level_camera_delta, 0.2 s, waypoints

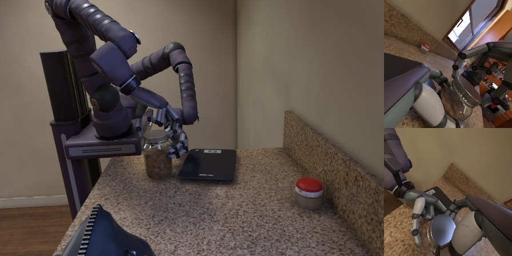R -127 286 812, -1 100 0, 100 1 8, 67, tips 17 1 140, 24 83 140, 7 83 140, -9 37 58, -23 36 52. L -122 346 820, -53 21 -82, -84 0 55, 78, tips 15 5 140, 24 -89 141, 6 -89 141, -9 -37 57, -23 -35 52. Camera 1334, -2 32 95, 100 6 0

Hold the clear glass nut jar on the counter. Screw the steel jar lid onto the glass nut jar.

R500502500498558499485t501535495i498480497m499482496r500500500l500500500 L499500500500491500485t502466499i499519498m500519496r500500500l500500500
